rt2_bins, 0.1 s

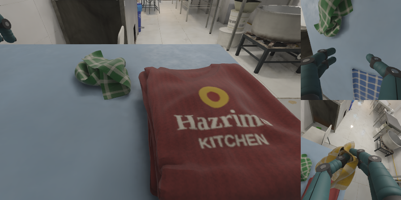R 619 -126 1381, 82 -4 -57, 26 -87 42, 0, tips 0 -9 146, 12 4 148, -12 6 147. L 416 254 959, 47 -1 -88, -88 1 -47, 69, tips 0 44 146, 12 -42 147, -12 -42 146. Base. Head 0 40. Camera 193 0 1055, 76 0 -64, 0 -100 0

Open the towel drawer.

0 128 128 128 128 128 128 254 128 128 128 128 128 128 128 128 128 128 128 128 128 128 128 114 128 128 128 128 128 128 128 128 128 128 128 128 128 128
